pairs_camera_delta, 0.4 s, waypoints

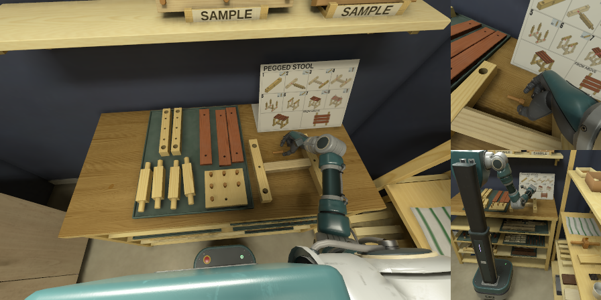R 258 -5 804, -34 50 80, -7 -86 51, 19, tips 15 23 125, 15 70 126, 6 43 74, -10 40 66, -21 39 59. Base. Head -4 59. Camera 1584, 0 -51 -86

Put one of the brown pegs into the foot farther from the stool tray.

position x=+0 y=+12 z=+19 rotation rx=+0.4 ry=+0.5 rz=-0.9 grip=+1 thumb thumb_x=+0 thumb_y=+0 thumb_z=+0 index index_x=+0 index_y=+0 index_z=+0 middle middle_x=+0 middle_y=+0 middle_z=-1 ring ring_x=+0 ring_y=+0 ring_z=+0 little little_x=+0 little_y=+0 little_z=+0
